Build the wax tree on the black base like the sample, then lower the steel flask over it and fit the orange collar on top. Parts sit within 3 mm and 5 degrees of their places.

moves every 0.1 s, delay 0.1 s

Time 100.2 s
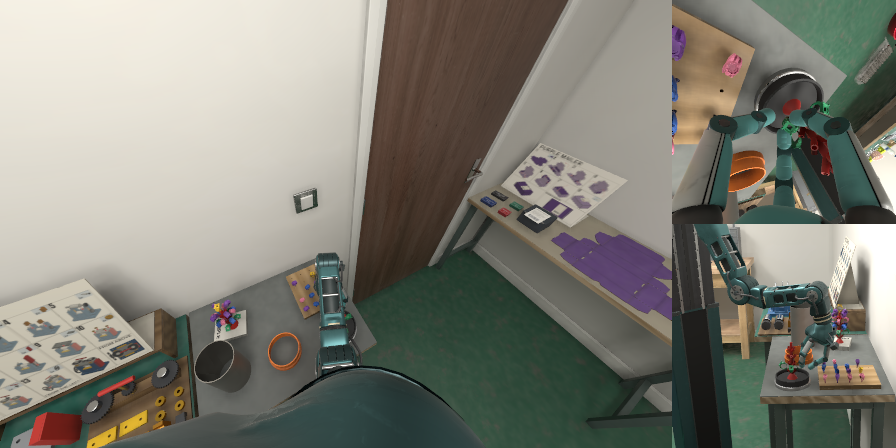C547 R501702335521590461540456420019t500479653i514508653m487508652e503644278 E520547

R501501499
hold
R500501499
hold
Ri499500500m499500500
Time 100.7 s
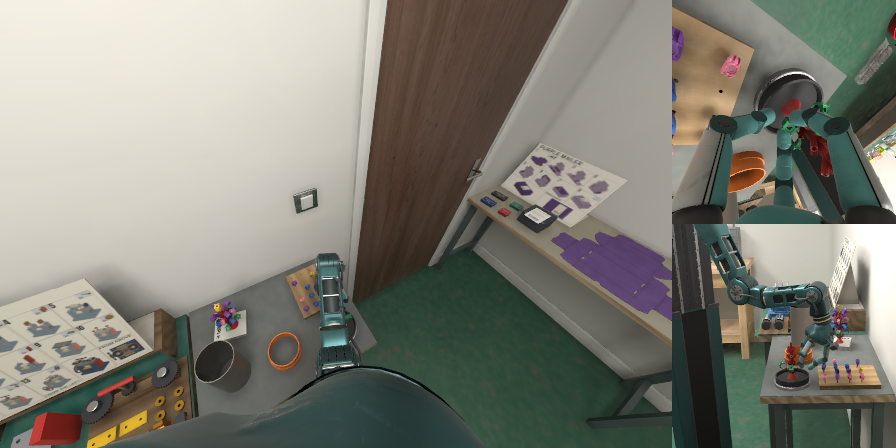C547 R501702335521590461540456420019t500479653i514508652m487508652e503644277 E520547

hold
Rt500499500i501500500
Rt500498500i501501500
Rt500497500i502501500m499501500
Rt500497500i502501500m498501500
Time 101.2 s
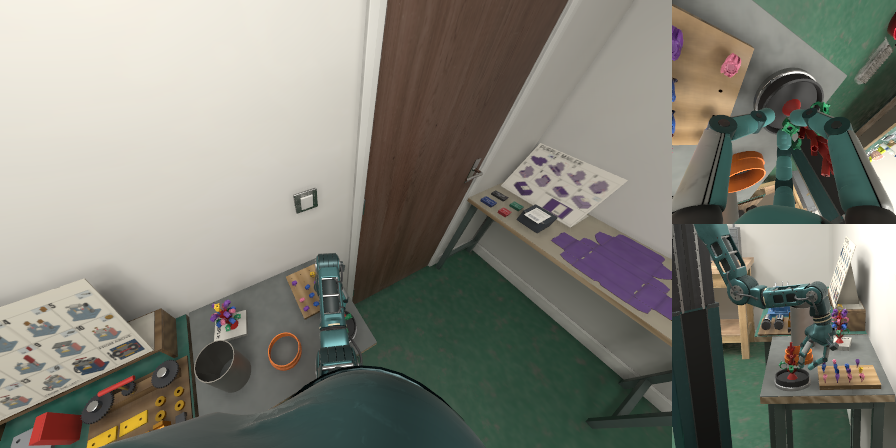C547 R501702335521590461540456420021t500478653i515509653m485508653e503644277 E520547

Ri503502500m497502500
Rt500501500i504502500m496502500
Rm496502500
hold
hold
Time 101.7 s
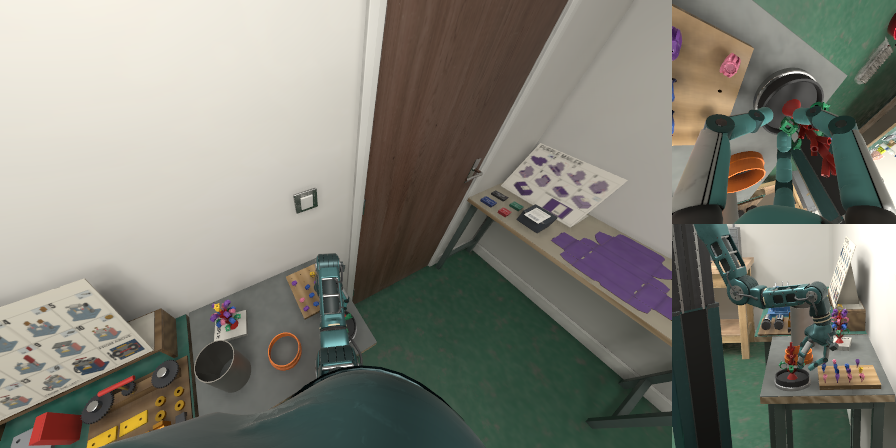C547 R501702335521590461540456420028t500476653i519511653m482511652e503644277 E520547

R500499501
R500497501
R499494502
R498492503
R498493504
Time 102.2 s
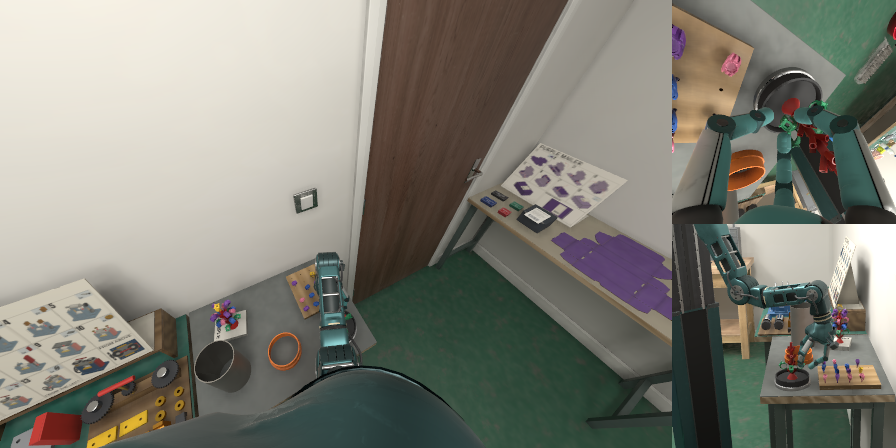C547 R501701335521590461540456420029t500477653i520511653m480511653e503644278 E520547

R499494503
R499494503
R498494503500500501500
R496494504503498503500
R494496504506496506500
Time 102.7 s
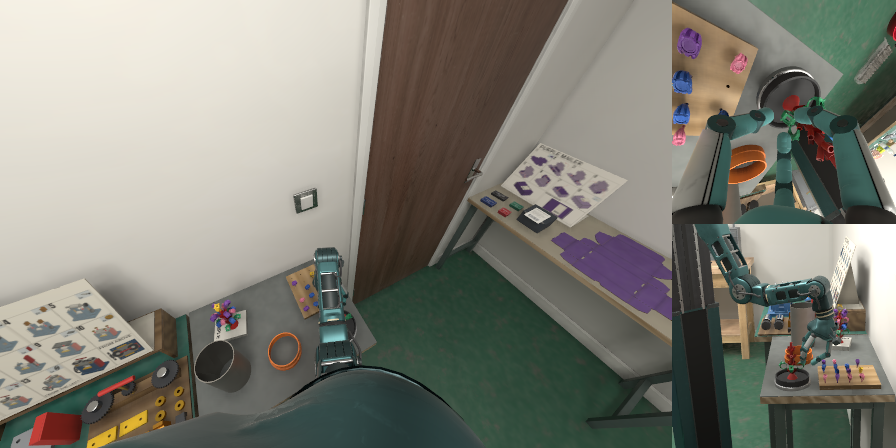C547 R500698337520590461541456420029t500477653i520512653m480511653e502643279 E520547

R490499505509494509500
R488501506510494511500
R487501506511493511500
R487501506511493511500
R486502506511493511500
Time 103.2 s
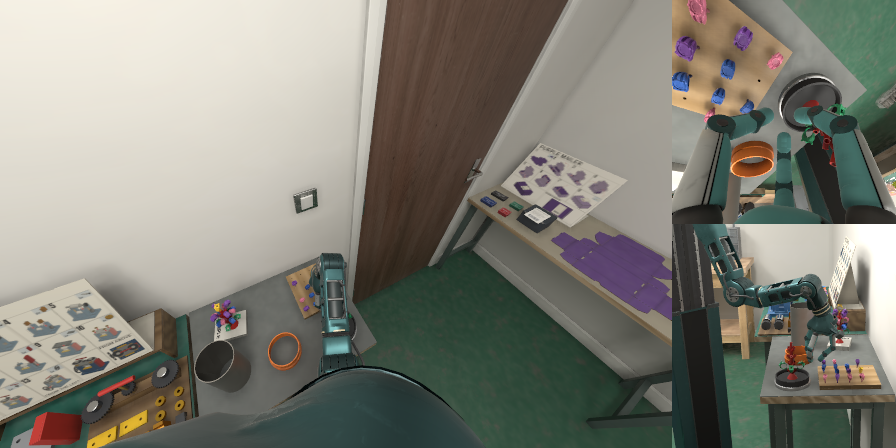C547 R494697340508597479555478420029t500477653i520512653m480511653e504645274 E520547

R486503506511494511500
R487503505511493511500
R489503504511493511500
R493504503508495508500
R496507501504498505500
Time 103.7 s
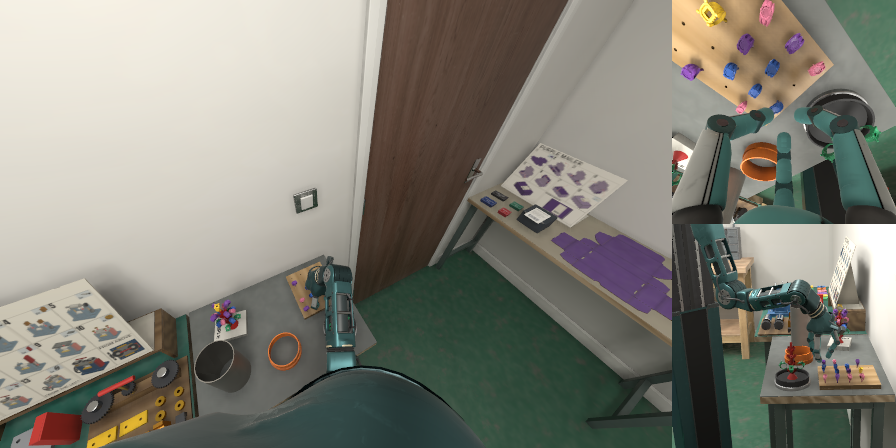C547 R487699344490599498567506426029t500477653i520512653m480511653e506648266 E520547

R498507501
R499506500
R499504501
R499503500
hold
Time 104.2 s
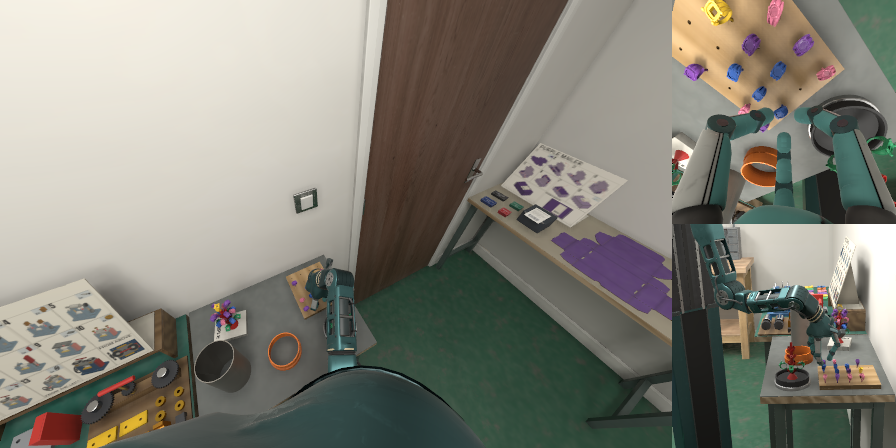C547 R486702344488599499567508426029t500477653i520512653m480511653e506648265 E520547

hold
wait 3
R500504501499499499500t500502499i498499499m502499499
R499509502498498499500t500505498i493496497m506496497
R498512502t500501500i498499500m501499500
R498513501t500503499i496497498m504498498
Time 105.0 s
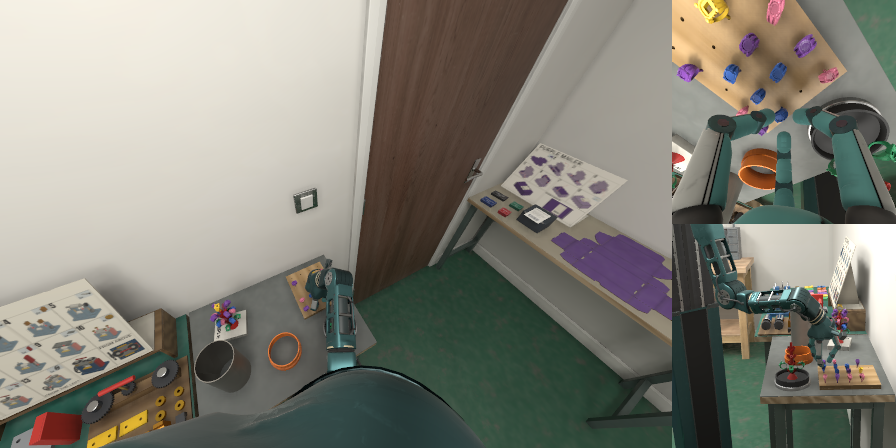C547 R486704344489599497568506427023t500480651i517510651m483510651e506648267 E520547

R499511500t500505498i494496497m506496497
R499508499t500499500i501500500m499501500
Rt500501500i498499500m501499500
Rt500497502i504503503m496502503
R500500500t500500501i500500501m500500501
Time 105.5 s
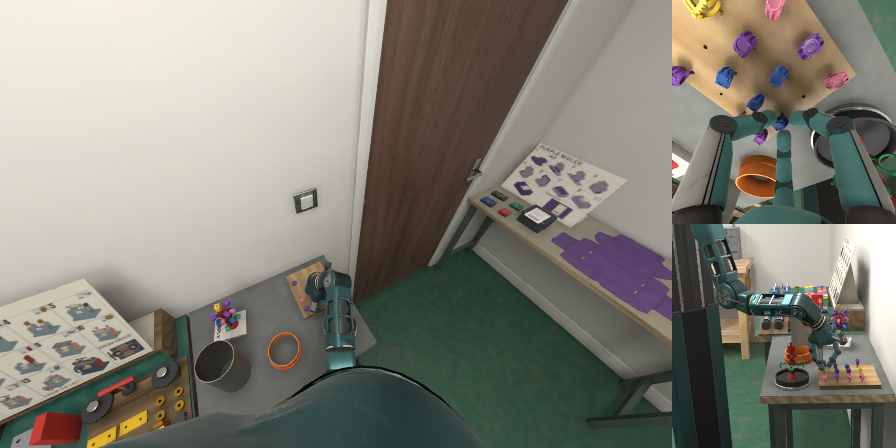C547 R485708344489599497568506427019t500481651i514508651m485509651e506648267 E520547

Rt500504499i495497498m505497498
Rt500500501i502501501m499501501
Rt500503501m503499500
Rt500503501m503499500
Rm503499500
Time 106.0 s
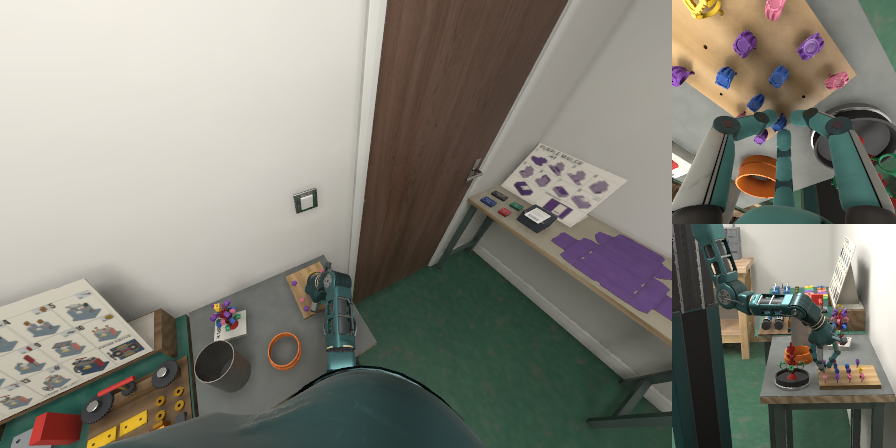C547 R485708344489599497568506427018t500483653i516509652m486508652e506648267 E520547

Rt500504500m503499500
Rt500505499
Rt500506498
Rt500506498m503498500
Rt500506497m503498500
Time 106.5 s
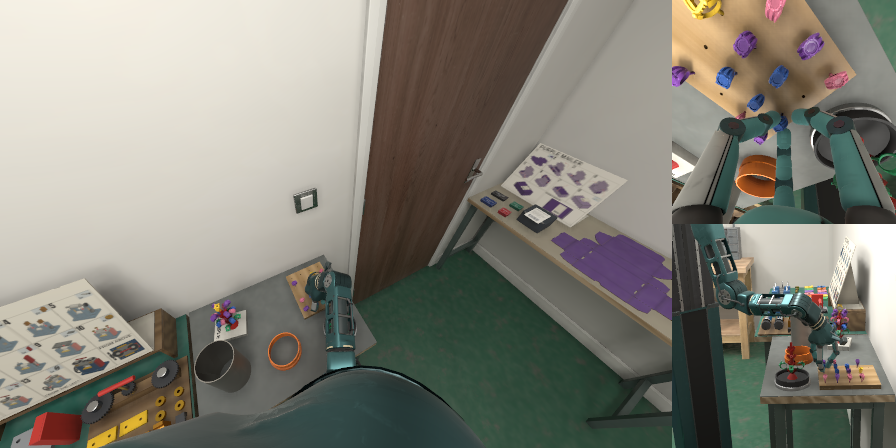C547 R485708344489599497568506427016t500486653i517510653m486508653e506648267 E520547

Rt500505497m503498500
Rt500503497
hold
hold
hold
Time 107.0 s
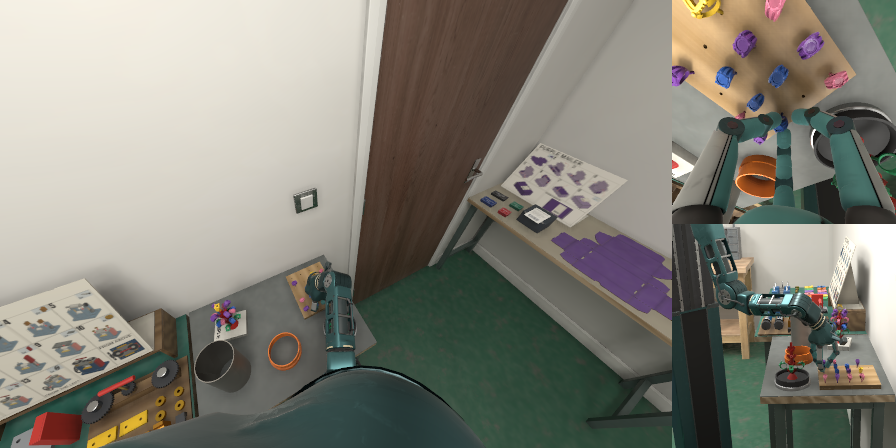C547 R485708344489599497568506427016t500487651i517510653m485508654e506648267 E520547

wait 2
R501500501500500501500
hold
R501500501499500502500
hold
R500499500
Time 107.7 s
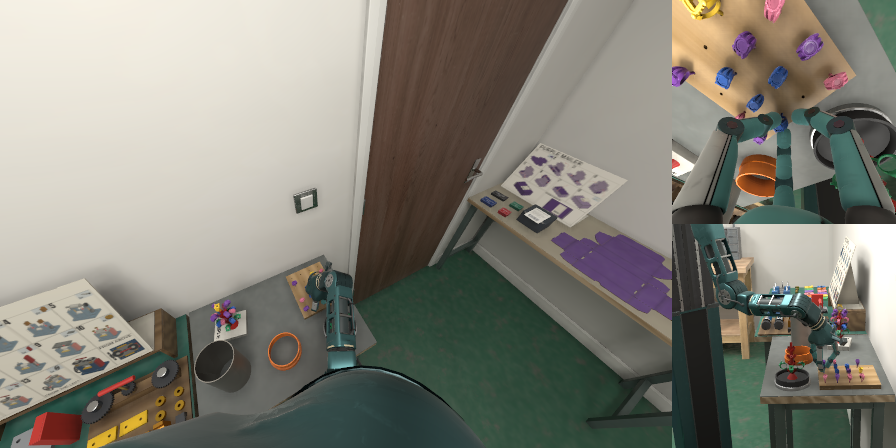C547 R485708344487599497568506427016t500487651i517510653m485508654e506648268 E520547

R500497500
R500495500
R500492500
R500487500
R501482499501500500500
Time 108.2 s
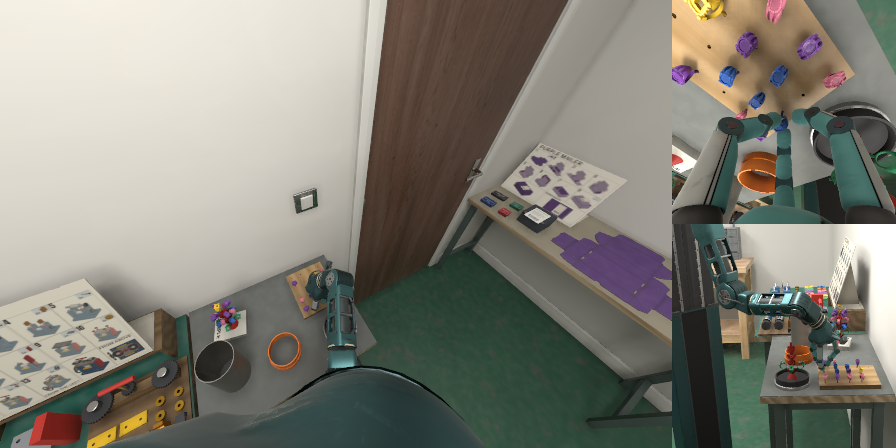C547 R485706344487599496568507427016t500487651i517510653m485509654e506648268 E520547

R507478497502502503500
R514476492504505506500
R522472486506509508500
R527469481508511510500
R532467478508512512500
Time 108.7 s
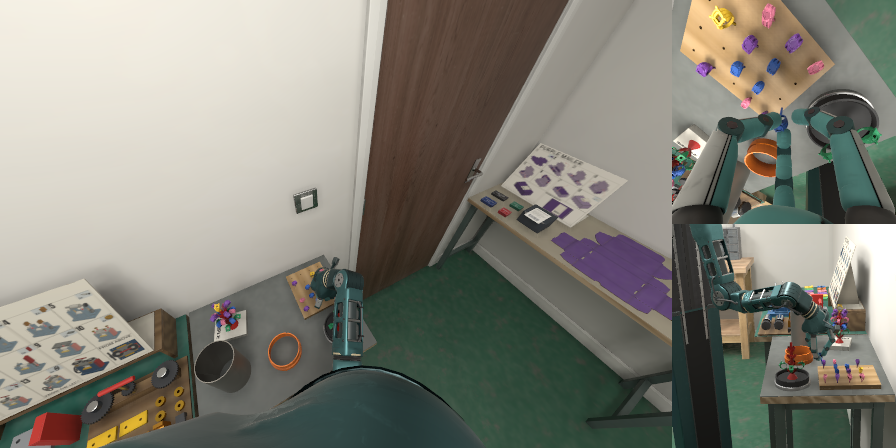C547 R490695342480598503562515423016t500488651i517510653m485509654e508649261 E520547

R536467478508513514500
R540471479506514516500
R542478480504514517500
R539492480500512519500
R534506479498509520500
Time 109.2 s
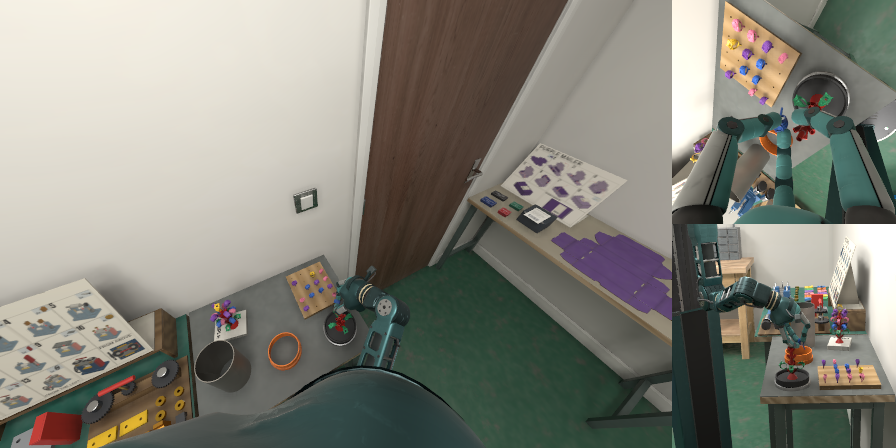C547 R508679331459588522536538415016t500488651i517510653m485509654e509651247 E520547

R527519480495507521500
R520526482494506522500
R512525486494504520500
R506521490496503516500
R501515495497502510500
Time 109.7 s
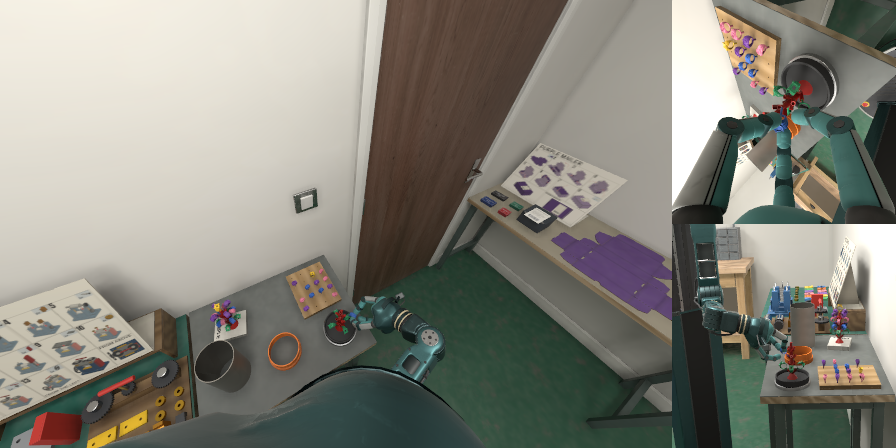C547 R520687322432569524510540409016t500488651i517510653m485509654e512651248 E520547

R497510498
R497505500
hold
hold
hold
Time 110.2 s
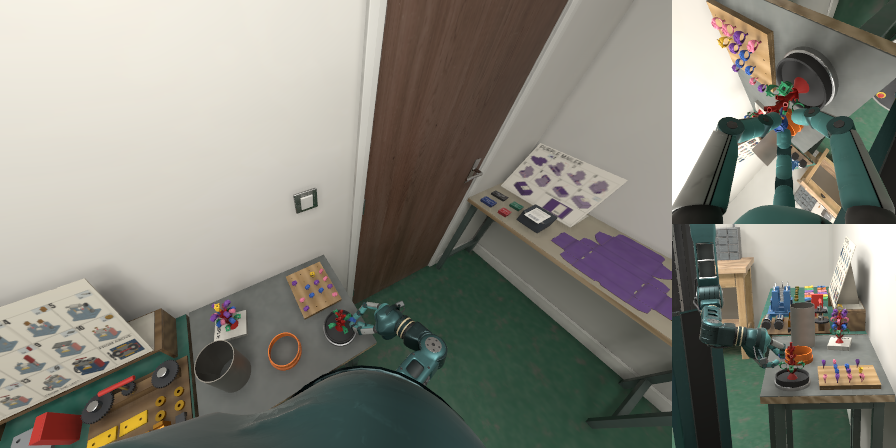C547 R520691321427564523505539408016t500488651i517510653m485509654e513651248 E520547

hold
R501502501500496502500
R501504503501492504500
R501504504501489505500
R501504504500489505500
R502505504500489504500
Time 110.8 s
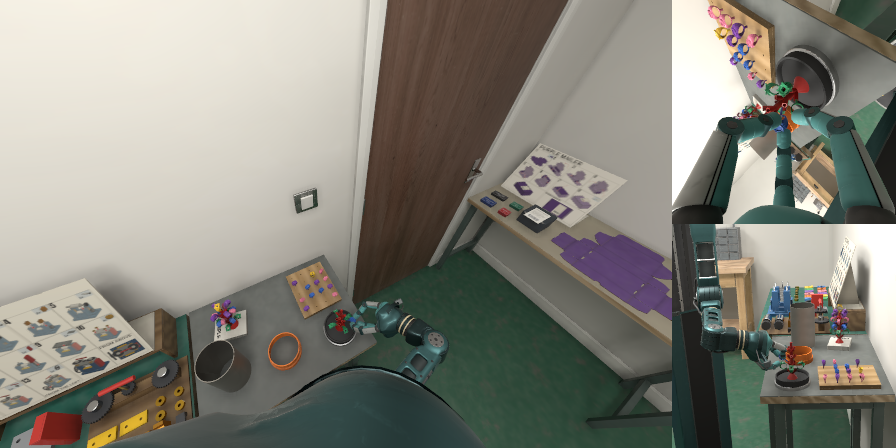C547 R520692321421560515513540409016t500488651i517510653m485509654e520649255 E520547

R501505503501489504500
R499504502
R497504502500497501500
R496505501
R496504501
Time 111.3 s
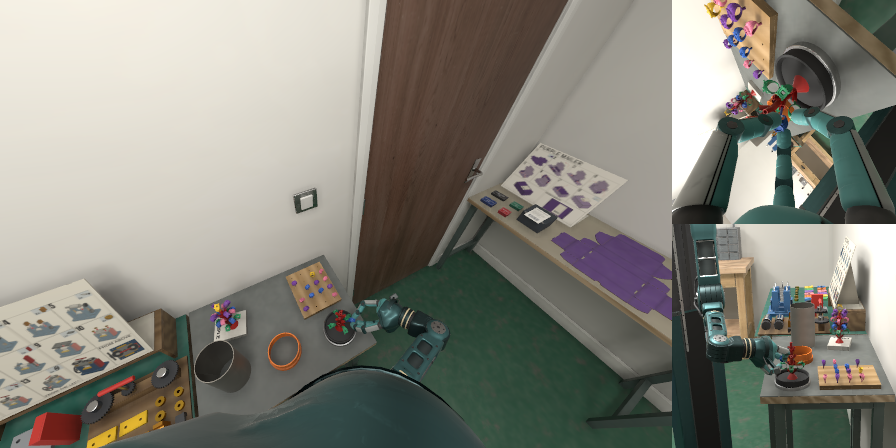C547 R519695322417556505522541412016t500488651i517510653m485509654e526647261 E520547

hold
hold
hold
R499503500
R497504501
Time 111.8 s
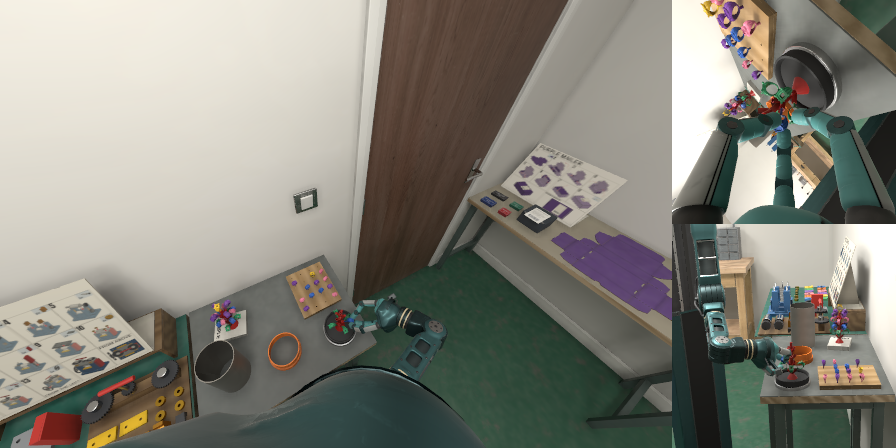C547 R518696323417556505522541411016t500488651i517510653m485509654e526647261 E520547

R496504501
R497503501
hold
hold
hold
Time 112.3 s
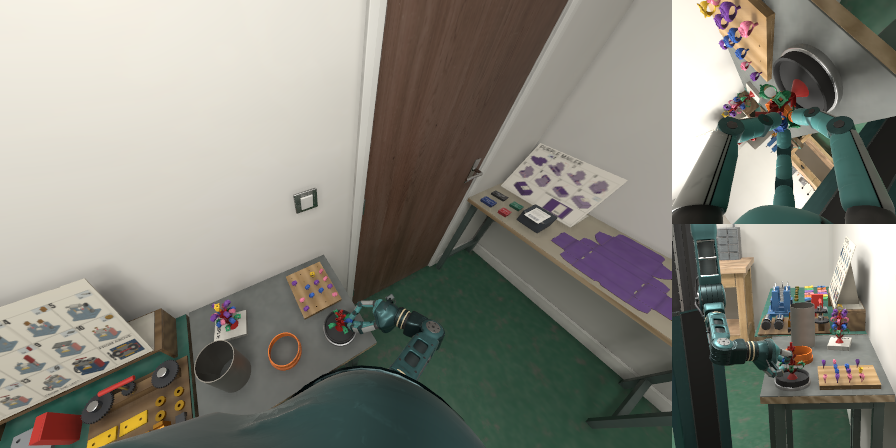C547 R517697323417556505522541411016t500488651i517510653m485509654e525647261 E520547

Rt500499501m502499499
Rm501500500
Rt500499500m499500500
Ri501501500m499501500
Rt500499499i502501500m498501500
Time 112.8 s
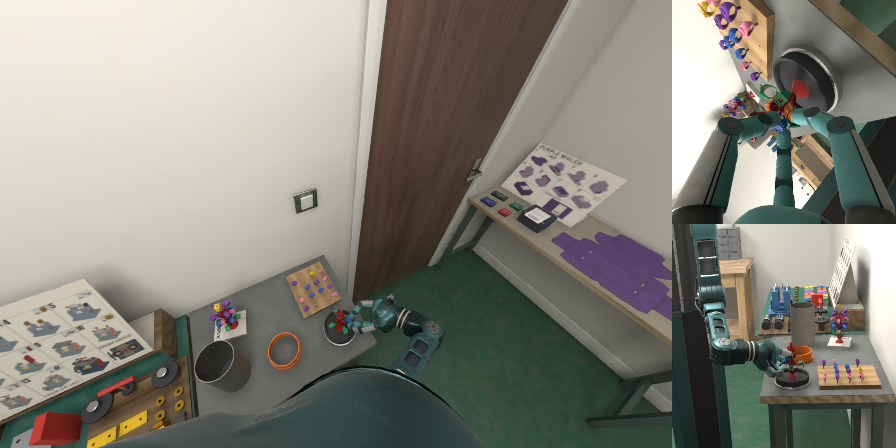C547 R517697323417556505522541411018t500486652i517510653m484509655e525647261 E520547

Rt500498500i503502500m498501500
Rt500496500i504502500m496502500
Rt500496500i502501500m495503499
Rt500496501i499500500m498501499
Rt500496501m500500499
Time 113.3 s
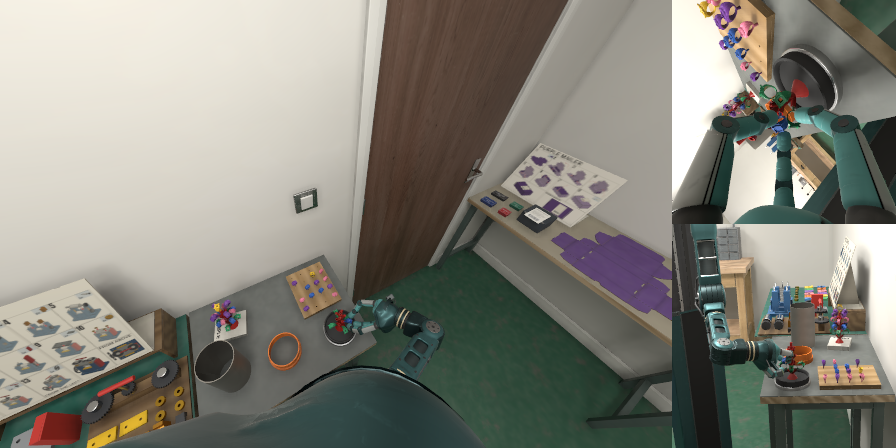C547 R517697323417556505522541411026t500482651i521512653m480511654e525647261 E520547

Rm501499499
R501500500
R502499500
R505497500
R507495500
R510493500
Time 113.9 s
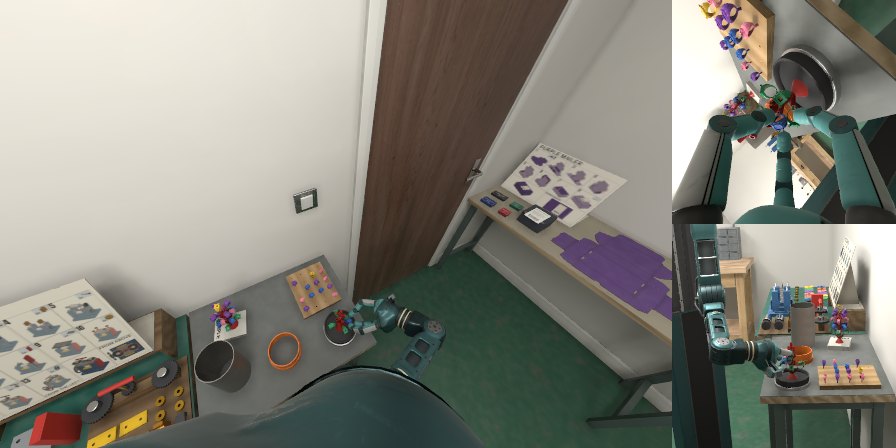C547 R518697323417556505522541412027t500479652i519511653m481511653e526647261 E520547

R510492500501499499500
R506493503502496497500
R500494506503492495500
R495494510504488492500
R491494512506486490500
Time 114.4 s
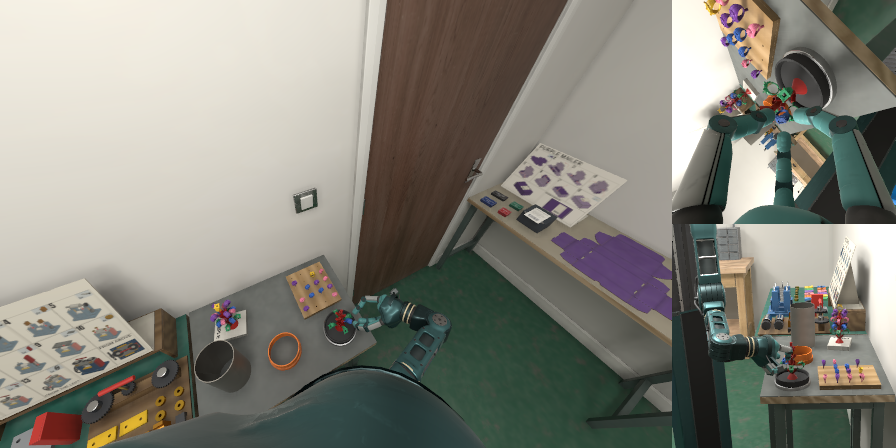C547 R521693324420560501531542415027t500479652i519511653m481511653e528646264 E520547

R488493516508482489500
R485493519509479488500
R481493524511475486500
R477494527512473485500
R473497529512472485500
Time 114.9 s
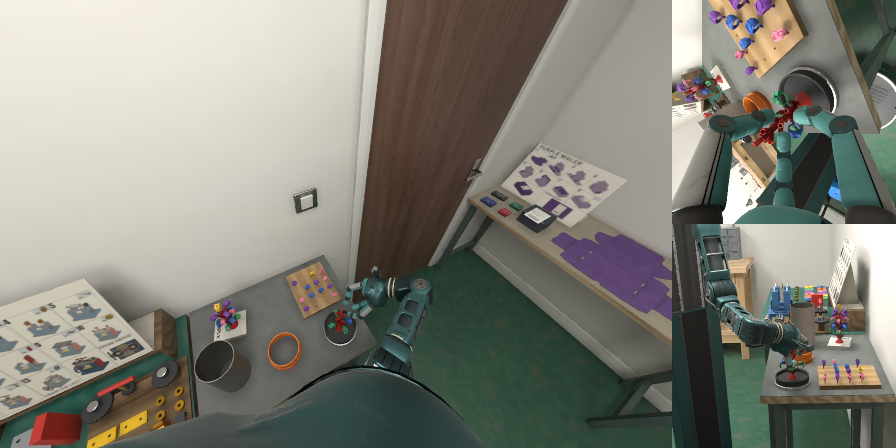C547 R514690334438577486568543440027t500479652i519511653m481511653e528643274 E520547

R469500528513471484500
R466503524514471484500
R463505521514472485500
R460507520513472485500
R459508520513471486500
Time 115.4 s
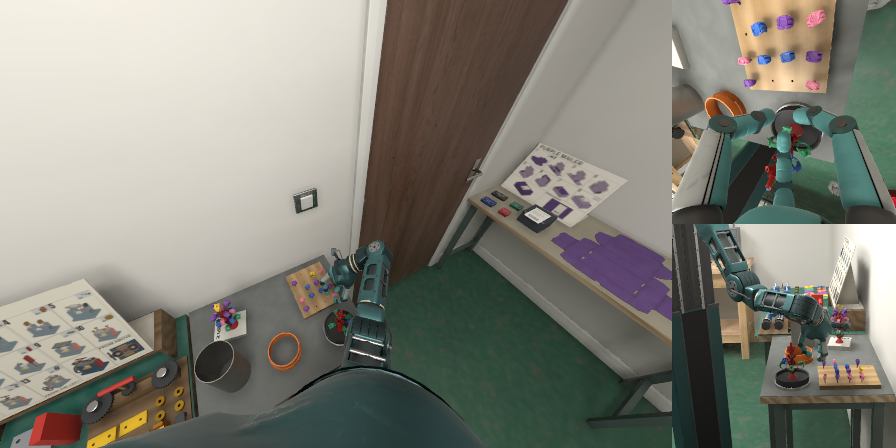C547 R498692346471594482596528492027t500479652i519511653m481511653e519636290 E520547

R459509519513470486500
R461510517512471486500
R466509515512473487500
R471508512511475488500
R477506509510479490500
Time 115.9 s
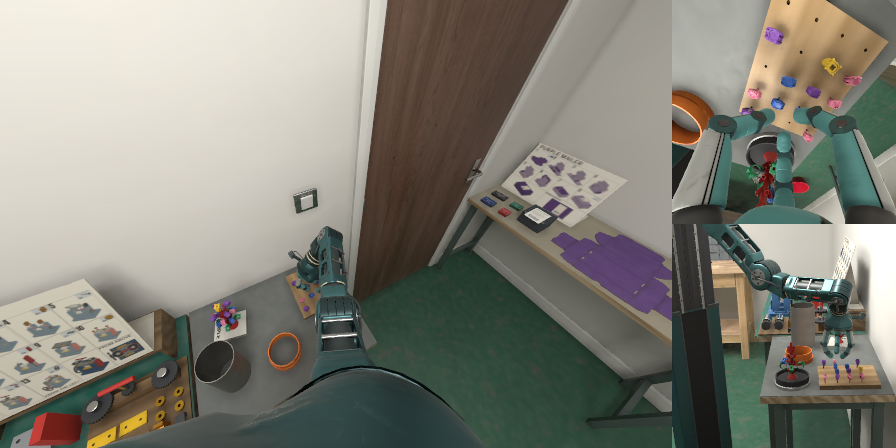C547 R480697355502600497590500544027t500479652i519511653m481511653e502629299 E520547

R481504508509482492500
R486504506507486494500
R489506505505489496500
R494508503503494498500
R499508502
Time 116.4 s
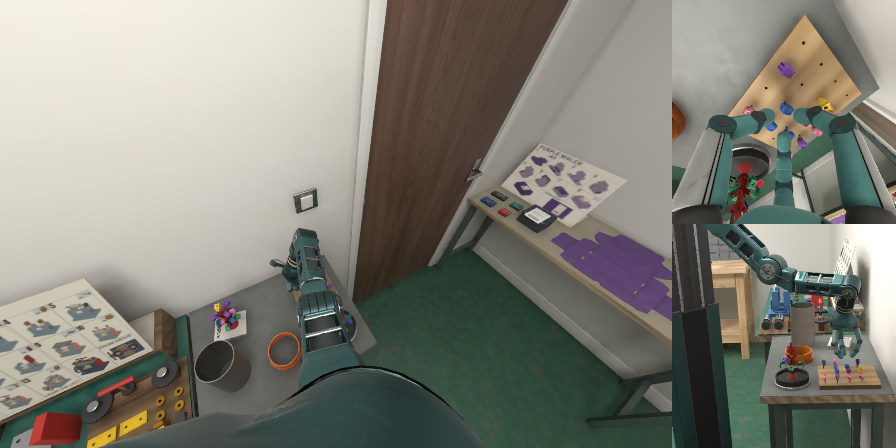C547 R471700359513599511574483565027t500479652i519511653m481511653e493627301 E520547

R501506500
R502502500
hold
hold
hold
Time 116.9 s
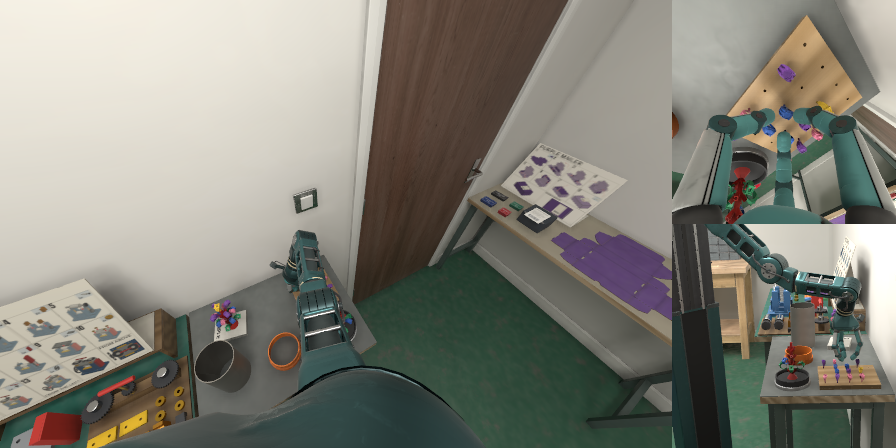C547 R472702360513598512574483565027t500479652i519511653m481511653e492626302 E520547

R500504501500502499500t500502500i497498499m503498499
R500509501501503499500t500505498i493496497m508496497
R500512502501503499500t500501500i498499499m503498499
R501513502i501500501m499500501
R501510502m497502501
R502508500
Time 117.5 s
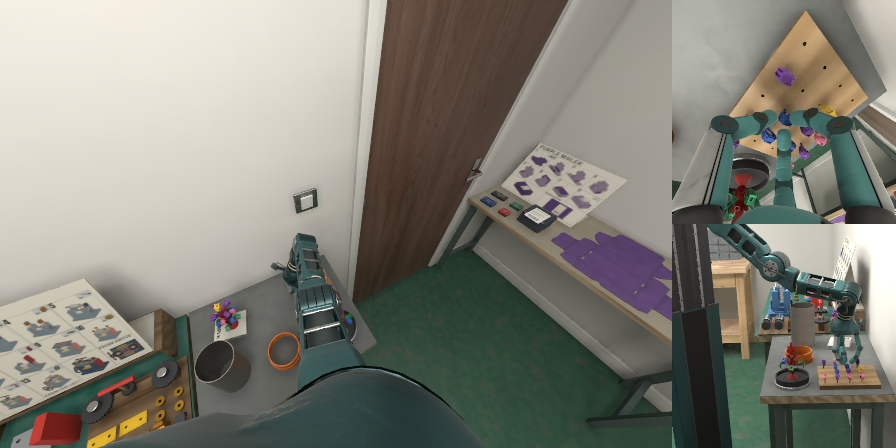C547 R472706360515598512576481563020t500481652i515509651m485509652e491624304 E520547

hold
hold
R500500500
hold
hold
Ri497499500m503499500
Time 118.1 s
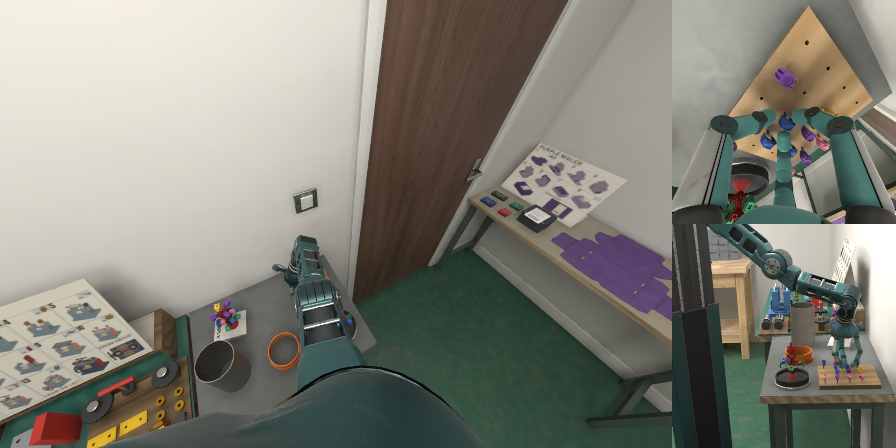C547 R472708360514598512576481563023t500480652i517510653m483510652e491622305 E520547

hold
hold
Ri497498500m503499500
hold
Rm502499500
Ri497498499m503499500
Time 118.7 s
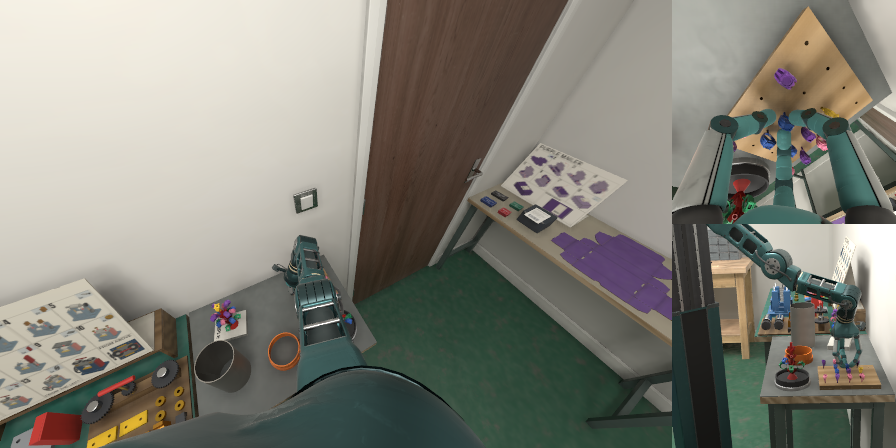C547 R472708360514598512576481563018t500480652i514508653m486508652e491622305 E520547

Ri496498498
Ri495497498
Rm503498500
hold
Rm504497498
hold
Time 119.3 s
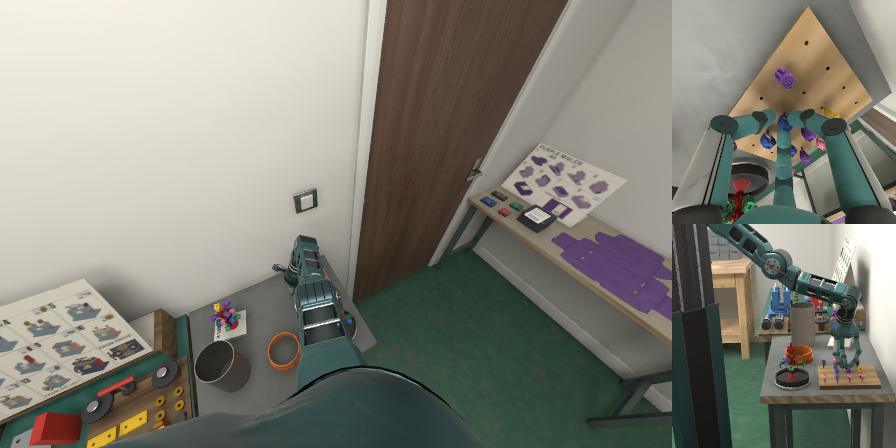C547 R472708360514598512576481563017t500480652i512507653m486508654e491622305 E520547

hold
hold
hold
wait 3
R500499500
R500497500
